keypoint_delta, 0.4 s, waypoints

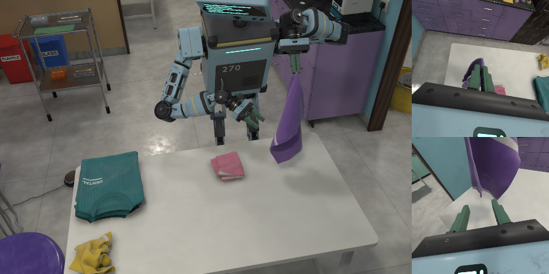R 193 1163 1441, 77 38 -51, -55 -1 -84, 50. L 311 830 1342, 3 67 -74, -100 1 -3, 5. Base. Camera 2172, -3 65 76, 100 5 0

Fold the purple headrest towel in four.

L500500500495500500504500500
